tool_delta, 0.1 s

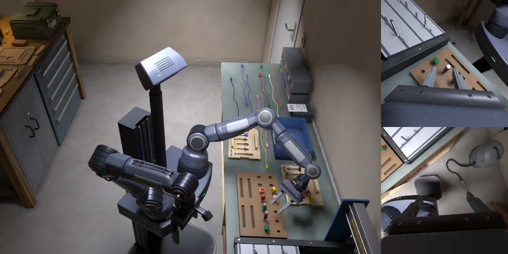R -18 1068 684, 0 100 0, -52 0 -85, 110. L 386 1301 939, -68 64 -37, -62 -22 75, 40. Base. Camera 1426, 0 66 75, 100 0 0

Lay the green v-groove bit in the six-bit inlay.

R500500500 L527486528489504528500 B500500500
